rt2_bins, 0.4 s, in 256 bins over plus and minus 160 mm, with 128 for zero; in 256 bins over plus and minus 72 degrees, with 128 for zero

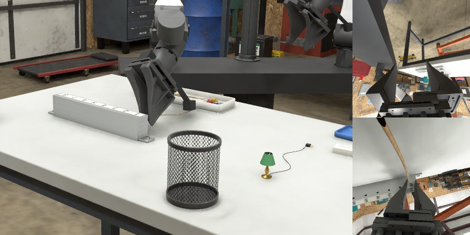R 715 -395 26, 70 -45 -55, 67 68 30, 18. L 269 68 109, 4 -62 -78, 97 21 -13, 75. Camera 1857 -494 389, -95 13 -30, 13 99 3

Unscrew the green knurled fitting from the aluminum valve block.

0 128 131 128 133 122 129 188 128 128 128 128 128 128 0
